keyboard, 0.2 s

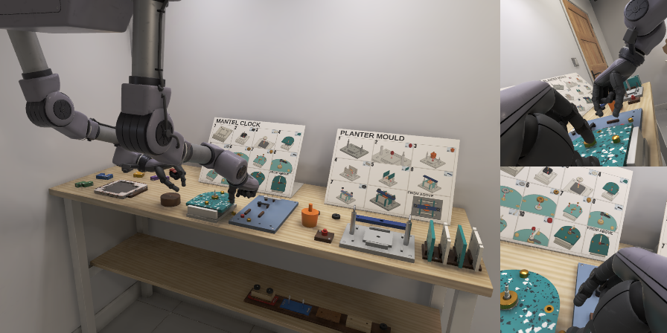R -37 438 1106, -23 91 36, 61 -16 78, 12, tips 15 27 125, 22 66 126, 5 43 74, -11 40 66, -27 38 59. L -233 416 1154, 60 76 -25, -80 59 -12, 6, tips 15 -32 124, 22 -61 125, 5 -44 74, -11 -40 66, -27 -38 59. Base. Camera 511, 1 28 96, 100 -2 0

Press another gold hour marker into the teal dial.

R> d4 f10 s2 k2 e5 j4 x1 L> x1
